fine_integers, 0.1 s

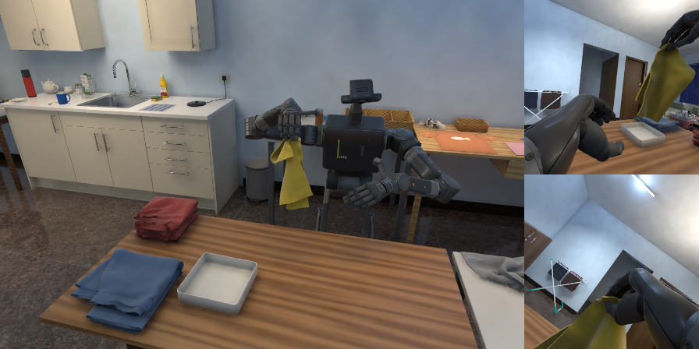R 671 -199 460, 75 13 -64, 63 11 77, 1, tips 15 44 122, 20 61 126, 4 60 126, -13 54 122, -27 55 109. L 643 -9 236, 28 -84 -47, -83 3 -56, 43, tips 15 -18 125, 21 -76 126, 4 -75 125, -12 -76 122, -28 -78 110. Base. Camera 1762 -29 843, -88 -23 -42, -24 97 -2
67149,-19906,45986,15721,18669,8708,129,1520,4436,12171,2019,6090,12616,381,6039,12617,-1280,5427,12203,-2713,5537,10938,64288,-868,23636,14047,-20333,14317,4303,1500,-1770,12469,2100,-7613,12577,404,-7534,12544,-1250,-7646,12168,-2783,-7837,10958,0,0,0

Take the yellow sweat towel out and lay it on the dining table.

67146,-19902,45998,15710,18654,8726,0,1799,6160,11387,1975,4423,11989,431,5192,12240,-1267,5339,12167,-2750,5581,10939,65360,-2397,23865,13886,-18617,14752,4292,1482,-1710,12467,2104,-7599,12576,402,-7526,12547,-1253,-7630,12166,-2778,-7822,10959,-4,0,0
